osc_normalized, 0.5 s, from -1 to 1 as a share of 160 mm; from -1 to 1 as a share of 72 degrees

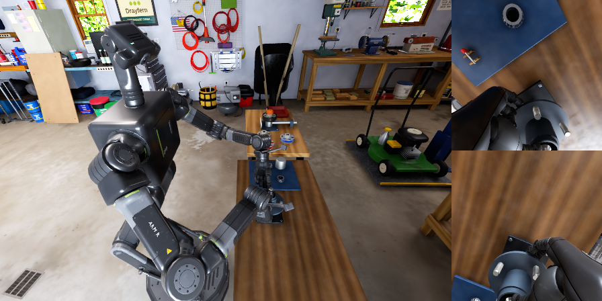R 463 -42 93, 31 86 -41, -6 -42 -91, 59, tips 15 14 125, 24 90 125, 6 87 126, -10 43 56, -22 42 51. L 466 40 94, 9 -91 -40, 0 -40 92, 38, tips 14 -15 124, 15 -91 125, 7 -45 63, -10 -43 56, -22 -42 51. Base. Camera 349 -615 776, -8 81 -57, 100 7 -4

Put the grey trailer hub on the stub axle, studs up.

[-0.006, 0.001, -0.020, 0.000, 0.000, 0.000, 0.08, 0.007, 0.001, -0.001, 0.001, -0.008, 0.005, 0.000, 0.000, 0.000, 0.000, 0.000, 0.000, 0.000, 0.000, 0.000, 0.003, 0.000, -0.020, 0.005, 0.004, -0.001, 0.53, 0.006, 0.000, 0.005, 0.000, 0.000, 0.000, 0.000, 0.000, 0.000, 0.000, 0.000, 0.000, 0.000, 0.000, 0.000, 0.000, 0.000, 0.000]
